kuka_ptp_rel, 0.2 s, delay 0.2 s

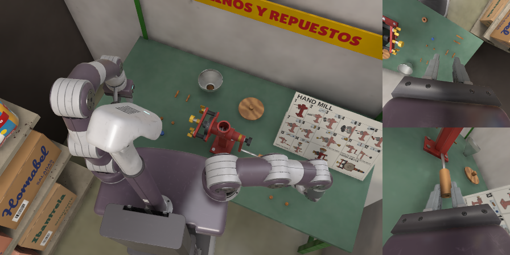R joints 77 95 9 68 -132 -75 139, 271 -389 46, 56 75 -35, 70 -20 69, 25. L joints 3 -4 8 134 -1 43 0, 300 202 390, 0 2 -100, -2 100 2, 34. Torso joints 812. Base. Camera -253 -187 1515, 39 10 -91, 17 -98 -4

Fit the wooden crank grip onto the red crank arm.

R: PTP_REL {A1 -0.15, A2 -0.28, A3 0.24, A4 0.42, A5 0.22, A6 0.26, A7 -0.27}
R: GRIP(0.0)
